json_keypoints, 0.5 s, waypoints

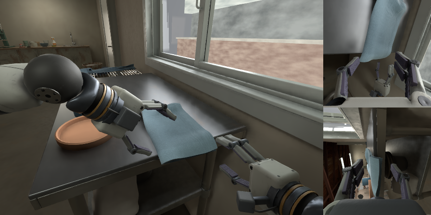R 488 -16 4, 75 63 -21, -16 -13 -98, 72. L 429 153 71, 60 -42 -68, 61 -31 73, 90. Head 21 25. Camera 143 32 285, 85 32 -43, 35 -94 0
{"right": {"points": [397.9, -91.5, 28.8, 495.2, -9.9, 48.9, 480.4, -22.1, -41.2]}, "left": {"points": [357.2, 203.0, 152.2, 462.9, 135.8, 110.8, 396.0, 169.8, 30.6]}, "head": [0.360, 0.441]}

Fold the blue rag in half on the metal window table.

{"right": {"points": [397.8, -91.4, 28.8, 495.2, -9.9, 48.9, 480.4, -22.1, -41.2]}, "left": {"points": [327.9, 222.9, 116.7, 421.3, 131.3, 99.3, 379.5, 172.1, 6.4]}}
